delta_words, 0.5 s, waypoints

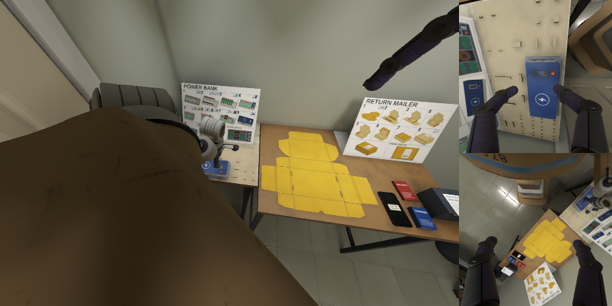R 202 84 106, 0 100 0, -50 0 87, 126, tips 0 -74 146, 0 74 147. L -46 573 410, 3 98 21, -14 21 -97, 60, tips 0 38 146, 0 -38 147. Base. Head 60 52. Camera 684, 0 79 61, 100 0 0

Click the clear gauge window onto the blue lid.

done
